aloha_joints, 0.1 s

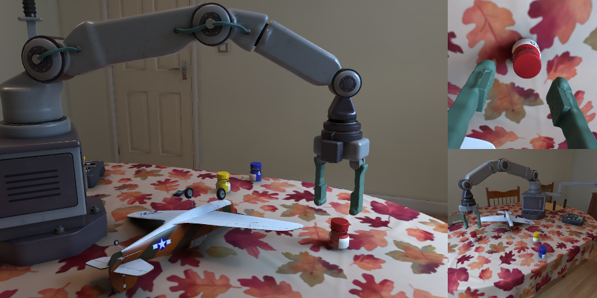R joints 30 75 45 0 60 128, 497 -284 854, 1 -2 -100, 38 -92 2, 53. Camera 42 -768 1115, 40 88 -25, 91 -42 0
[0.516, 1.301, 0.778, -0.009, 1.044, 2.239, 0.53]

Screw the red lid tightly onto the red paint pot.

[0.516, 1.164, 0.947, -0.009, 1.013, 2.239, 0.53]
